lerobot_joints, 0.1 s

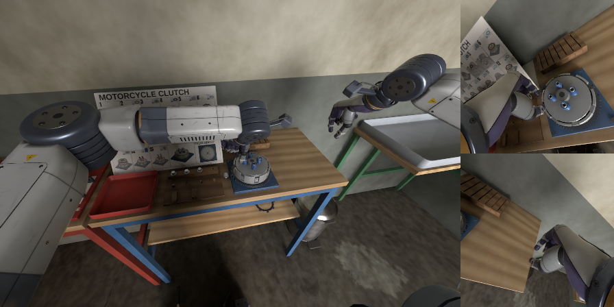R joints 132 82 -115 108 -99 73 -147, 516 -435 1015, 0 1 -100, 99 -11 0, 10, tips 15 29 124, 15 64 125, 6 44 74, -10 40 66, -21 39 60. L joints 100 0 -93 91 63 -93 100, 530 -116 942, 1 -1 -100, -99 -16 -1, 11, tips 15 -28 124, 16 -65 125, 6 -44 74, -10 -41 66, -21 -39 59. Torso joints 588. Base. Camera 133 -16 1308, 75 -13 -65, -18 -98 0
{"right_j1.pos": 132.4, "right_j2.pos": 81.8, "right_j3.pos": -115.0, "right_j4.pos": 108.0, "right_j5.pos": -98.6, "right_j6.pos": 72.7, "right_j7.pos": -147.0, "right_grip.pos": 10, "right_thumb_x.pos": 15.1, "right_thumb_y.pos": 28.9, "right_thumb_z.pos": 124.4, "right_index_x.pos": 15.2, "right_index_y.pos": 63.5, "right_index_z.pos": 125.0, "right_middle_x.pos": 6.2, "right_middle_y.pos": 43.5, "right_middle_z.pos": 74.1, "right_ring_x.pos": -10.0, "right_ring_y.pos": 40.2, "right_ring_z.pos": 66.0, "right_little_x.pos": -21.3, "right_little_y.pos": 39.2, "right_little_z.pos": 59.6, "left_j1.pos": 100.2, "left_j2.pos": 0.0, "left_j3.pos": -92.7, "left_j4.pos": 90.9, "left_j5.pos": 63.0, "left_j6.pos": -93.0, "left_j7.pos": 99.6, "left_grip.pos": 12, "left_thumb_x.pos": 15.2, "left_thumb_y.pos": -28.2, "left_thumb_z.pos": 124.1, "left_index_x.pos": 15.5, "left_index_y.pos": -64.8, "left_index_z.pos": 125.0, "left_middle_x.pos": 6.3, "left_middle_y.pos": -43.7, "left_middle_z.pos": 74.4, "left_ring_x.pos": -9.7, "left_ring_y.pos": -40.7, "left_ring_z.pos": 66.0, "left_little_x.pos": -21.4, "left_little_y.pos": -39.1, "left_little_z.pos": 59.5, "t1.pos": 587.9, "forward.pos": 0.0, "left.pos": 0.0, "turn_left.pos": 0.0}

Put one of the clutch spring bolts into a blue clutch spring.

{"right_j1.pos": 132.8, "right_j2.pos": 82.1, "right_j3.pos": -114.1, "right_j4.pos": 106.7, "right_j5.pos": -101.0, "right_j6.pos": 75.7, "right_j7.pos": -143.9, "right_grip.pos": 10, "right_thumb_x.pos": 15.2, "right_thumb_y.pos": 28.9, "right_thumb_z.pos": 124.5, "right_index_x.pos": 14.8, "right_index_y.pos": 63.8, "right_index_z.pos": 125.0, "right_middle_x.pos": 6.4, "right_middle_y.pos": 43.5, "right_middle_z.pos": 73.8, "right_ring_x.pos": -10.1, "right_ring_y.pos": 40.2, "right_ring_z.pos": 65.8, "right_little_x.pos": -21.1, "right_little_y.pos": 39.2, "right_little_z.pos": 59.7, "left_j1.pos": 98.6, "left_j2.pos": 1.3, "left_j3.pos": -94.0, "left_j4.pos": 92.1, "left_j5.pos": 63.1, "left_j6.pos": -98.4, "left_j7.pos": 108.0, "left_grip.pos": 11, "left_thumb_x.pos": 15.2, "left_thumb_y.pos": -28.4, "left_thumb_z.pos": 124.2, "left_index_x.pos": 15.4, "left_index_y.pos": -65.3, "left_index_z.pos": 125.0, "left_middle_x.pos": 6.3, "left_middle_y.pos": -43.4, "left_middle_z.pos": 74.4, "left_ring_x.pos": -9.8, "left_ring_y.pos": -41.0, "left_ring_z.pos": 66.1, "left_little_x.pos": -21.1, "left_little_y.pos": -39.1, "left_little_z.pos": 59.8, "t1.pos": 587.8, "forward.pos": 0.1, "left.pos": 0.0, "turn_left.pos": 0.0}
